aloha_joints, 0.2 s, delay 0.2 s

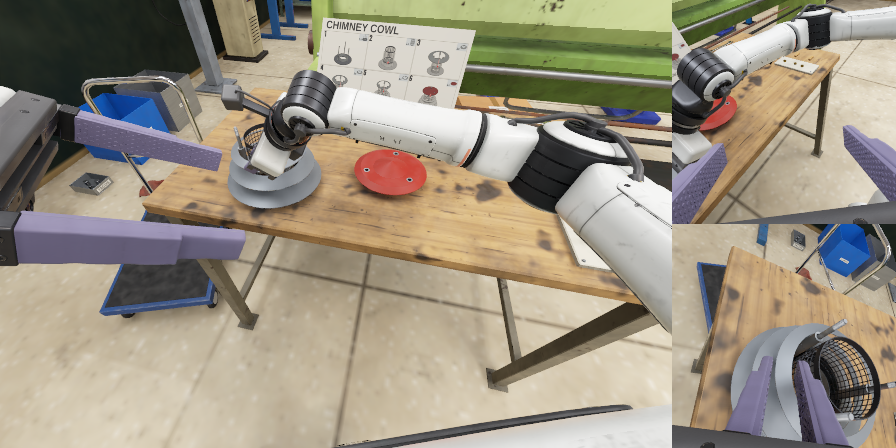R joints 81 13 -81 81 -124 55 1, 630 98 132, 55 46 -69, 83 -40 40, 26. L joints 45 39 -6 135 -80 90 4, 348 79 298, 20 -83 -52, -95 -29 8, 128. Torso joints 369. Base. Camera 147 -10 475, 64 -8 -76, -13 -99 0
[0.779, 0.677, -0.098, 2.359, -1.398, 1.576, 0.076, 1.00, 1.409, 0.219, -1.417, 1.413, -2.165, 0.960, 0.016, 0.20, 0.369, 0.000, 0.000, 0.000]

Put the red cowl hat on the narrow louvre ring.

[0.779, 0.678, -0.098, 2.359, -1.398, 1.577, 0.076, 1.00, 1.467, 0.264, -1.383, 1.552, -2.140, 1.064, 0.083, 0.20, 0.369, 0.000, 0.000, 0.000]
